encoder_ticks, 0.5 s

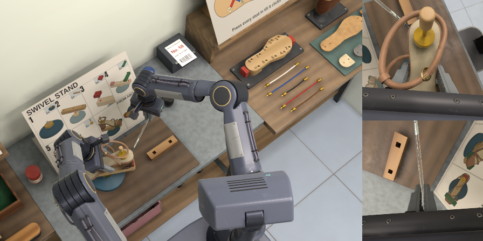R joints 14 60 27 69 -49 68 -93, 589 -206 921, -5 -2 -100, 88 48 -5, 4. L joints -12 60 -5 73 16 59 65, 529 11 927, -21 -45 -87, -90 43 0, 50. Torso joints 588. Base. Camera -161 325 2590, 35 -32 -88, -62 -78 4
2205,2725,2352,2829,1495,2822,994,4,1916,2735,1989,2882,2230,2715,2789,50,588,0,0,2048

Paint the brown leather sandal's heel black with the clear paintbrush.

2107,2913,2310,2414,1581,3176,1106,0,1916,2736,1989,2880,2230,2719,2790,33,588,0,0,2048
